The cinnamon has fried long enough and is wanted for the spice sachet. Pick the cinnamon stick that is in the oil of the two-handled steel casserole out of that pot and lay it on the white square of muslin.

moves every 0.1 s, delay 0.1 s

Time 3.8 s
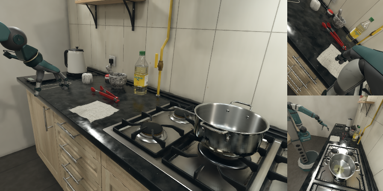C519 R405562431499600500556500583096t515488623i521606624m504606625e347482334

hold
R500498500
R500492500e500492500
R500484500e500483500
R500478500e500479500
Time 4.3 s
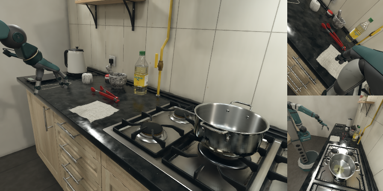C519 R405560431499600500556500583096t515488623i521606624m504606625e346481334

R500474500e499480499
R500476500e499480499
R500480500e500480500
R500480500e500480500
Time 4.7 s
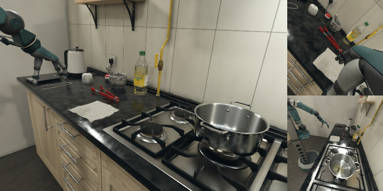C519 R405549431499600500556500583096t515488623i521606624m504606625e346472334

R500479500e500480500
R500480500e500479500
R500481500e500479501
R500483500e501479501
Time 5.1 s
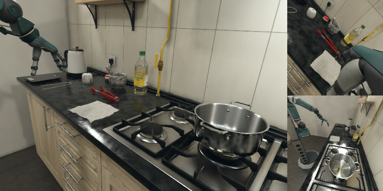C519 R405539431499600500556500583096t515488623i521606624m504606625e346461334

R500487500e501480502
hold
hold
hold
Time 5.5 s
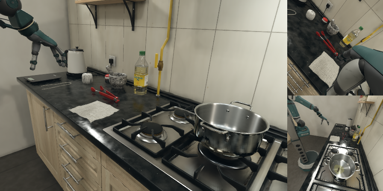C519 R405536431499600500556500583096t515488623i521606624m504606625e347455335

hold
hold
R512500496500503500500t500505501i500495501m500494500
R524502492500507500500t500512501i500488501m500488500
R535504489500510500500t500512501i500486501m500488500
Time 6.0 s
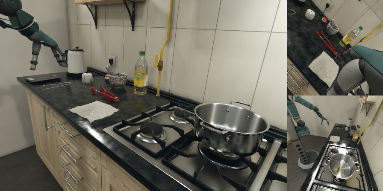C519 R409536430500600500559500581096t515491624i521602625m504603625e347455336

R542504486500512500500t500512500i500489500m500488500
R548504483500513500500t500512500i500489500m500488500
R552505481500513499500t500512500i500489500m500488500
R553506480500512499500t500503500i500499500m500499500
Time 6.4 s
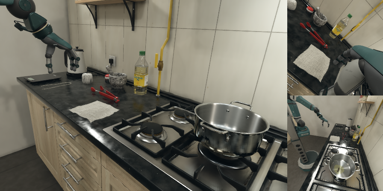C519 R424538425499600501570500571067t515505624i521587626m504588625e349455342

R554505479500512499500t500506500i500497500m500498500
R554505479500512499500t500499500i500499500
R554505479500511499500t500504500i500495500m500497500
R554505479499510499500t500502500i500498500m500496500
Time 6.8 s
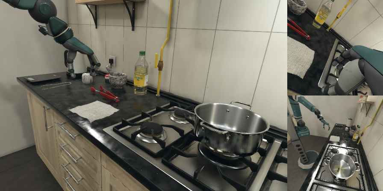C519 R446540418499600501582500557055t515512625i521582626m504583625e358454350

R554505479499510499500t500503500i500498500m500499500
R554505479500509499500t500499500
R553505480500509499500t500501500m500499500
R553505479500508499500m500498500
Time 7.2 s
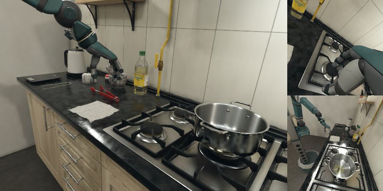C519 R468543410499600500590501545051t515514625i521579626m504581625e372456356

R553506479500507499500t500501500
R553506480500507499500
R552505480500507499500
R552505480500506499500
